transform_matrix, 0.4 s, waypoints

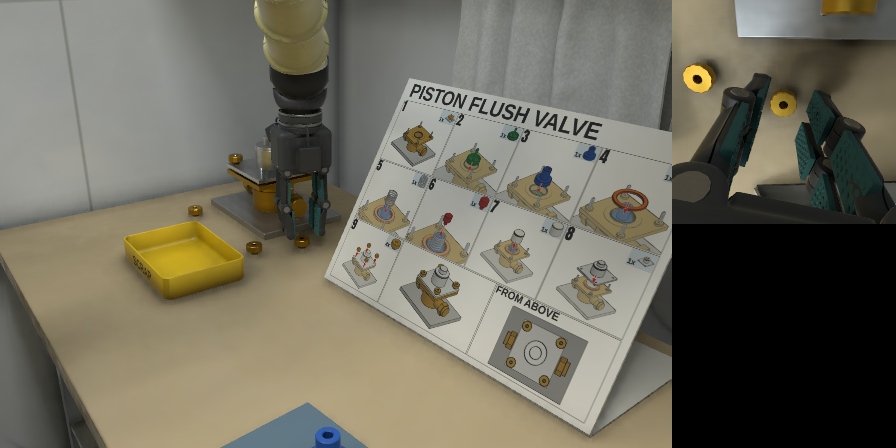R 822 78 44, -1 0 -100, 97 -26 -1, 34. Camera 332 -757 437, 51 77 -38, 83 -55 0
matrix: 0.260 0.966 -0.006 0.822 0.966 -0.260 0.004 0.078 0.002 -0.007 -1.000 0.044; gripper: 0.034

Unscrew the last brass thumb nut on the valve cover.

matrix: 0.808 0.589 -0.009 0.821 0.589 -0.808 0.004 0.082 -0.005 -0.009 -1.000 0.126; gripper: 0.031
